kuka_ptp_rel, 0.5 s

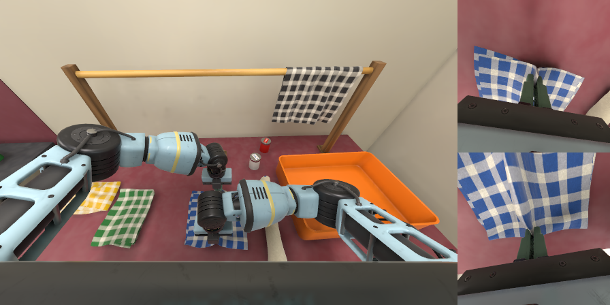R joints 70 7 -93 104 58 -91 96, 288 46 852, 0 1 -100, 2 -100 -1, 3. L joints 96 11 -116 79 -90 63 -111, 469 45 851, -1 -1 -100, 0 -100 1, 4. Torso joints 502. Base. Head 0 45. Camera 116 0 1429, 71 0 -70, 0 -100 0

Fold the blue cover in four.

R: PTP_REL {A1 0.31, A2 0.03, A3 0.42, A4 0.56, A5 0.41, A6 -0.59, A7 0.25}
R: GRIP(0.8)
L: PTP_REL {A1 0.46, A2 0.25, A3 0.20, A4 0.55, A5 0.17, A6 0.34, A7 0.15}
L: GRIP(1.2)
